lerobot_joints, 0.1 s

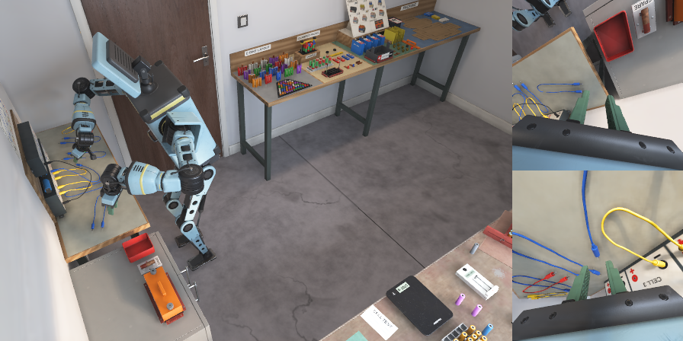R joints 105 41 -117 113 49 -87 133, 476 -286 60, 36 -44 -82, 77 63 0, 30. L joints 127 81 -104 120 95 -78 1, 417 377 233, 20 -16 -97, 61 79 0, 30. Torso joints 474. Base. Camera 435 1616 1432, -37 -63 -68, -85 52 -2
{"right_j1.pos": 105.0, "right_j2.pos": 41.3, "right_j3.pos": -117.3, "right_j4.pos": 113.0, "right_j5.pos": 48.7, "right_j6.pos": -87.1, "right_j7.pos": 133.0, "right_grip.pos": 28, "left_j1.pos": 127.2, "left_j2.pos": 81.2, "left_j3.pos": -104.3, "left_j4.pos": 119.6, "left_j5.pos": 95.2, "left_j6.pos": -78.0, "left_j7.pos": 0.7, "left_grip.pos": 27, "t1.pos": 474.3, "forward.pos": 0.0, "left.pos": 0.0, "turn_left.pos": 0.0}

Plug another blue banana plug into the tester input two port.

{"right_j1.pos": 102.8, "right_j2.pos": 41.2, "right_j3.pos": -118.1, "right_j4.pos": 110.7, "right_j5.pos": 46.1, "right_j6.pos": -84.3, "right_j7.pos": 131.8, "right_grip.pos": 28, "left_j1.pos": 127.2, "left_j2.pos": 81.1, "left_j3.pos": -104.3, "left_j4.pos": 119.6, "left_j5.pos": 95.2, "left_j6.pos": -78.0, "left_j7.pos": 0.7, "left_grip.pos": 27, "t1.pos": 474.3, "forward.pos": 0.1, "left.pos": 0.0, "turn_left.pos": 0.0}
